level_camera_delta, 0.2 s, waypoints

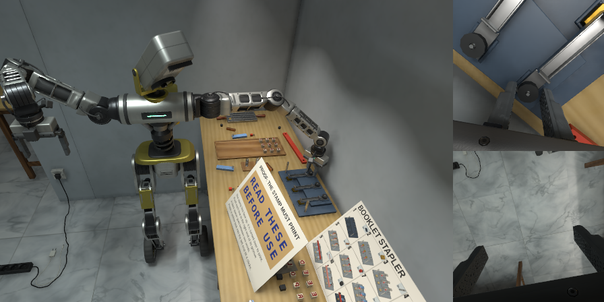R -564 589 702, 0 100 0, 99 0 15, 110. L 469 954 1042, 0 100 0, -66 0 75, 31. Base. Camera 1009, 2 63 78, 100 -4 0

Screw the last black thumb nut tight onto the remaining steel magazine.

R500500500 L500504500500487500496 B500500500
